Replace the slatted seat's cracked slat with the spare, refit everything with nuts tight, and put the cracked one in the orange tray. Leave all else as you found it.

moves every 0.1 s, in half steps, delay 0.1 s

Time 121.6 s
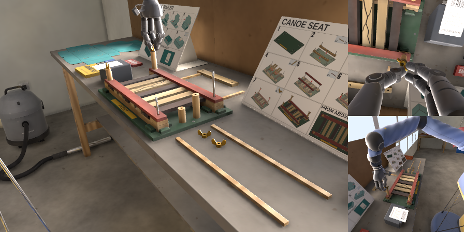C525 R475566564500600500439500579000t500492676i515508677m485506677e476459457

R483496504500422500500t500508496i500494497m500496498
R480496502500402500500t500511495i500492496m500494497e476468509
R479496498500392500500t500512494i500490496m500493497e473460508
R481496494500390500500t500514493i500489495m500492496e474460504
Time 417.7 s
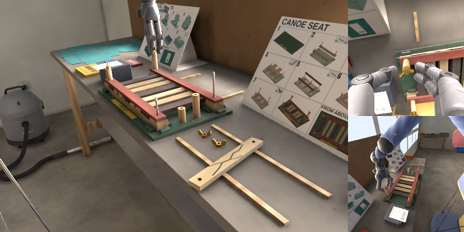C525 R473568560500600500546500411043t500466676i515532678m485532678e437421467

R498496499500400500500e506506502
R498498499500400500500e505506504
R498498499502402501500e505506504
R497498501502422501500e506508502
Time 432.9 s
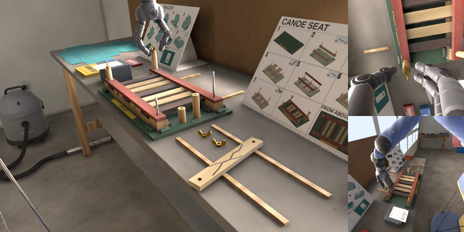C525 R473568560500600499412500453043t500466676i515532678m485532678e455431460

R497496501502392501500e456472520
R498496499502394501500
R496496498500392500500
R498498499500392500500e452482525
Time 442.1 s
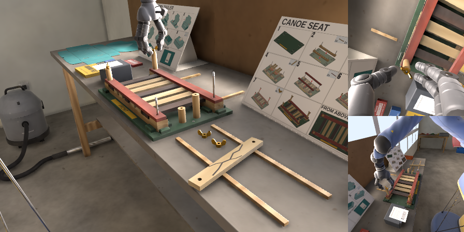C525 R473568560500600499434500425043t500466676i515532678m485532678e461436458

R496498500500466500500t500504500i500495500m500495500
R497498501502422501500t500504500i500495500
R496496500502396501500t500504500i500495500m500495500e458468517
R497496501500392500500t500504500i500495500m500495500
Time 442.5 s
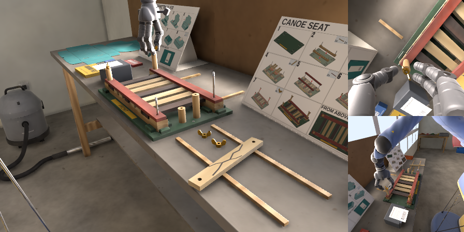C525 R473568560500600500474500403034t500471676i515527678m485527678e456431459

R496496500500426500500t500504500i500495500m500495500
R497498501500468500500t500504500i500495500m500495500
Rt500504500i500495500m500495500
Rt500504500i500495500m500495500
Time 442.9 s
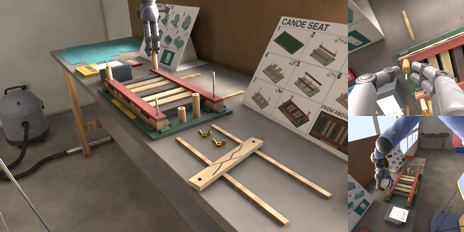C525 R473568560500600499507499400023t500476676i515521678m485521678e451428461

Rt500504500i500495500m500495500
Rt500504500i500495500m500495500
Rt500504500i500495500m500495500
Rt500504500i500495500m500495500
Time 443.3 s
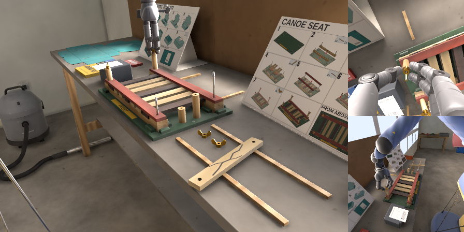C525 R473568560500600499507499400012t500481676i515515678m485515678e451428461

Rt500504500i500495500m500495500
Rt500499500i500495500m500499500
Rt500502499i500498499m500498499
R497498501500502500500t500509496i500494497m500493497
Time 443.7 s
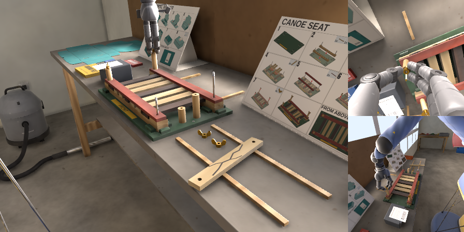C525 R473568560500600499507499400008t500481676i515512679m485513678e451428461

R497498501500534500500t500515495i500491496m500490496e547540487
R497498501500574500500t500513495e579568478
R500500500500598500500m500489496
R498500499498604499500t500513495i500491496m500487495
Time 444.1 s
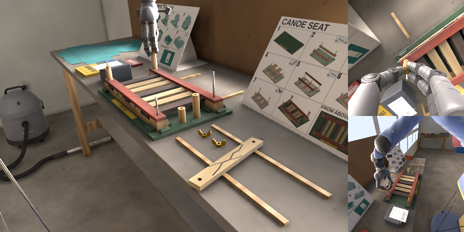C525 R473568560499600500464500407004t500485676i515510677m485513678e463437457

R496498500499604497500t500515494i500489496m500485494
R497498501499604497500t500516493i500488495m500484493
R497500501498602499500
R497500501498602499500i500490495m500483492e525544502
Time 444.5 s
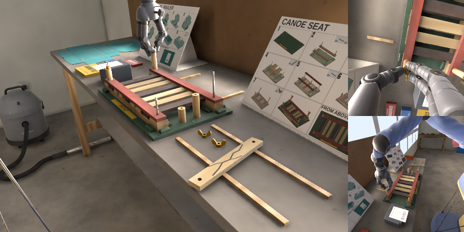C525 R473568560500600500410500456003t500485676i515508677m485513678e471446455

R497500503498598499500e516532503
R497498503500594500500i500494497m500482492e512524503
R497498503500592500500
R496500505501596498500i500496499m500479491
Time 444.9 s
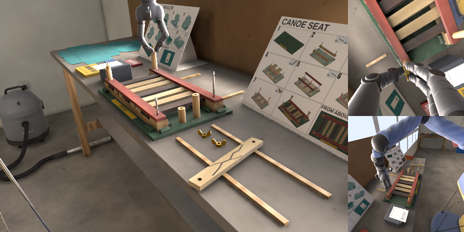C525 R473568560500600500401500514002t500485675i515505675m485516679e473450454

R498500506499584497500
R498500504500546500500
R498500504500516500500i500498499m500477490
hold
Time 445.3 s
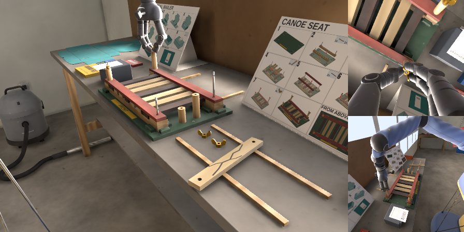C525 R473568560500600500417500556002t500485676i515504675m485516679e477456454

hold
Rt500509496i500499500m500487495
Rt500501500i500499500m500499500
Rt500499500i500501500m500501500
Rt500498500i500503500m500502500
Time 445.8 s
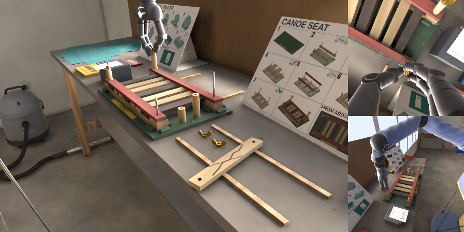C525 R473568560500600499418500557004t500484676i515504675m485517680e477456454

Rt500497499i500504500m500503499
Rt500493500i500513502m500506499
Rt500484501i500525503m500511499
R498494506t500489501i500529504m500509500e493492506
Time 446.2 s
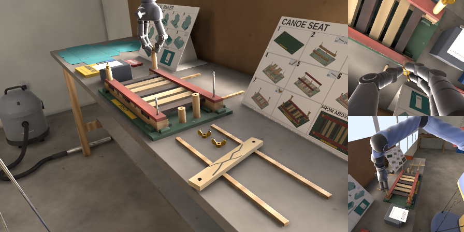C525 R473568560500600499418500557014t500478676i515508674m485522679e477456454

R498472506t500495500i500520502m500505499e476460505
R496448500i500505501e470444498
R484440491500494500500i500498500e478452490
R469452482500488500500i500496500e488466486
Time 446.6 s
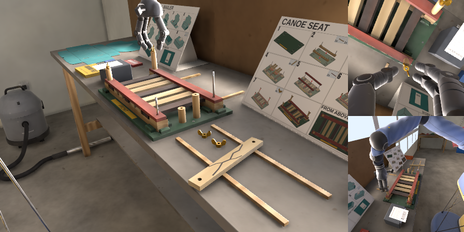C525 R473563561500600500418500557038t500470676i515532678m485529678e473449454

R447474471500476500500
R424492459500466500500
R406504446500458500500
R389510439499452502500e503480473
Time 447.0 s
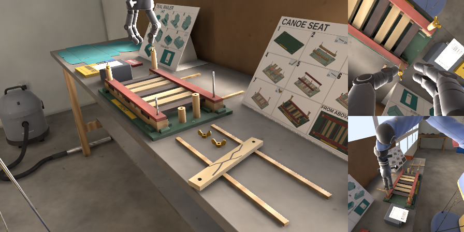C525 R463557555501600500410500543036t500470676i515529678m485529678e472442449

R388512436499452502500e499480478
R389512439499452502500e498484484
R405514448499460502500e499492491
R424520459499468502500e501500498
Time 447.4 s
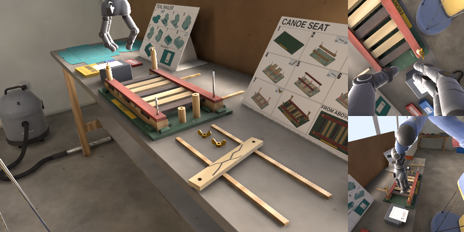C525 R438560540501600500400501506036t500470676i515529678m485529678e472436443

R454530476499480502500
R475536487499490502500
R489526495
R496508500499498502500
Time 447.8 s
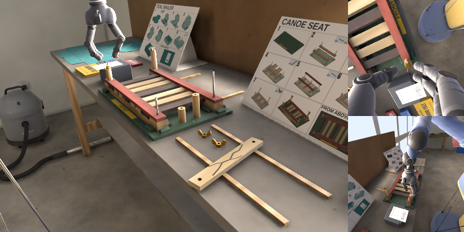C525 R430567535501600500400501494036t500470676i515529678m485529678e473439444

hold
hold
hold
R497500501
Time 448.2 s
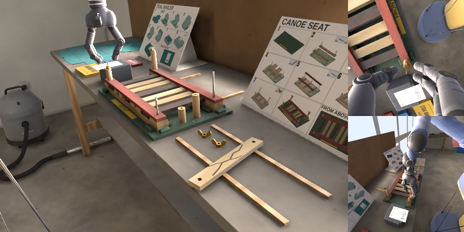C525 R430567535500600500400500493036t500470676i515529678m485529678e473439444

hold
hold
hold
R494514499500496500500t500504500i500496500m500496500
R492530499500494500500
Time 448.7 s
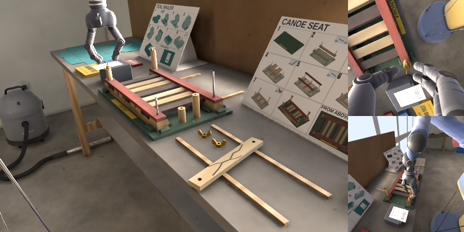C525 R430567535500600500400500493036t500470676i515528678m485529678e473440444

R494538499498494499500t500504500i500496500m500496500
R496534500t500504500i500496500m500496500
R497520501t500504500i500496500m500496500
Rt500504500i500496500m500496500e502502501
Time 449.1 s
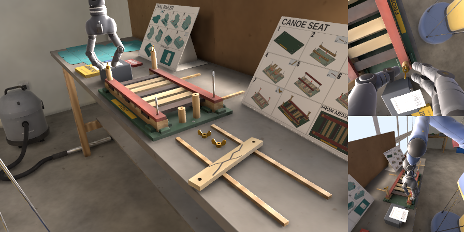C525 R429574535500600499401500489027t500475676i515524678m485524678e474443447

Rt500504500i500496500m500496500
Rt500504500i500496500m500496500
Rt500504500i500496500m500496500
Rt500504500i500496500m500496500
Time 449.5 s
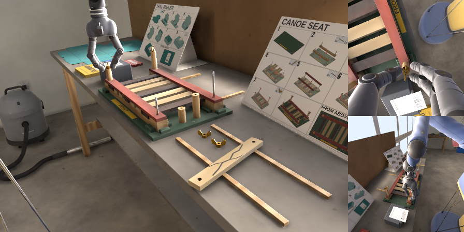C525 R429575535500600499401500490016t500480676i515519678m485519678e474443447

Rt500499500i500496500m500496500
R496498500500504500500t500498500i500496500m500496500
R496498500500528500500i500496500m500496500
R497500501501556498500i500496500m500496500
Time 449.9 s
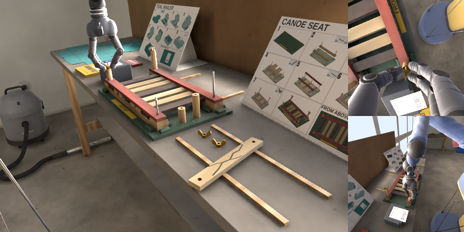C525 R429575535500600499400500493012t500480676i515514678m485514678e474444447

R497500501501570498500i500496500m500496500e513522499
R497500501500568500500i500496500m500501500
R497498501500542500500i500496500m500499499
R500498500498516499500t500504499i500498499m500494498
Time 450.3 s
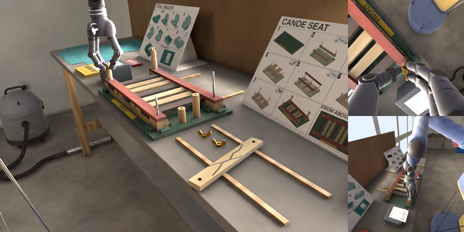C525 R429575535500600500407500538011t500479676i515509678m485516679e477448446

Rt500511496i500494497m500487495
Rt500517493i500490495m500481493
Rt500513494i500493496m500485494
Rt500503499i500499500m500495499
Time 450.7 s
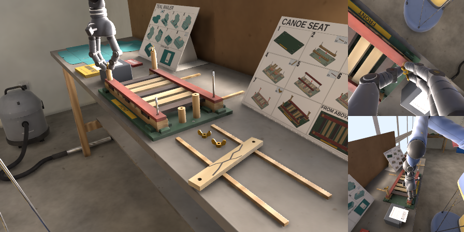C525 R429575535500600499408500540006t500482676i515505676m485516679e477448447

Rt500497501i500503501m500502500
Rt500496501i500504501m500503500
Rt500495501i500505501m500504500
Rt500495500i500506501m500504500
